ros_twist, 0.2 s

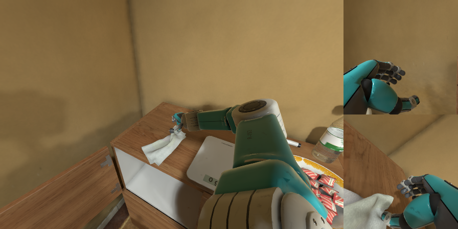R 321 -521 843, 28 -22 -93, 73 -58 36, 39, tips 10 7 82, 14 55 82, 3 56 82, -8 56 81, -19 58 72. L 339 209 792, 76 -44 -47, -64 -63 -44, 35, tips 10 -9 82, 14 -53 83, 2 -54 83, -8 -54 80, -18 -55 72. Head -60 33. Camera 89 -79 1224, 42 -73 -55, -87 -50 0

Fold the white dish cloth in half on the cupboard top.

right_twist: {linear: {x: 0.008, y: -0.006, z: -0.057}, angular: {x: 0.08, y: 0.09, z: 0.00}}
right_gripper: {position: 0.039}
right_thumb: {thumb_x: 0.000, thumb_y: 0.000, thumb_z: 0.000}
right_index: {index_x: 0.000, index_y: 0.000, index_z: 0.000}
right_middle: {middle_x: 0.000, middle_y: 0.000, middle_z: 0.000}
right_ring: {ring_x: 0.000, ring_y: 0.000, ring_z: 0.000}
right_little: {little_x: 0.000, little_y: 0.000, little_z: 0.000}
left_twist: {linear: {x: 0.000, y: 0.000, z: 0.000}, angular: {x: 0.00, y: 0.00, z: 0.00}}
left_gripper: {position: 0.035}
left_thumb: {thumb_x: 0.000, thumb_y: 0.000, thumb_z: 0.000}
left_index: {index_x: 0.000, index_y: 0.000, index_z: 0.000}
left_middle: {middle_x: 0.000, middle_y: 0.000, middle_z: 0.000}
left_ring: {ring_x: 0.000, ring_y: 0.000, ring_z: 0.000}
left_little: {little_x: 0.000, little_y: 0.000, little_z: 0.000}
head: {pan: 0.00, tilt: 0.00}
